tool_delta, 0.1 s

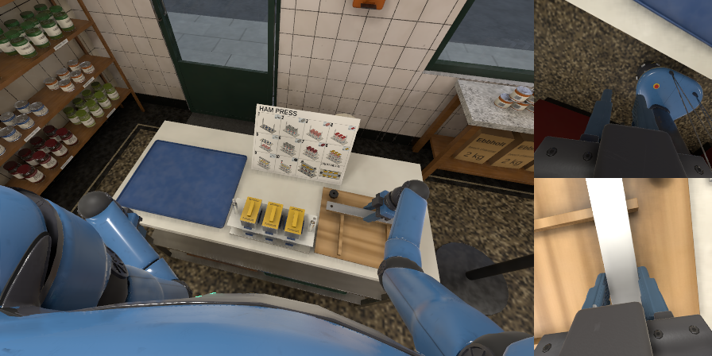R 406 843 376, -30 95 8, 25 0 97, 40. L -449 761 264, 0 100 0, 100 0 4, 30. Base. Camera 1744, 0 84 55, 100 0 0

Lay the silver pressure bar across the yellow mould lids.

R502500495500500500489 L500500500 B500500500
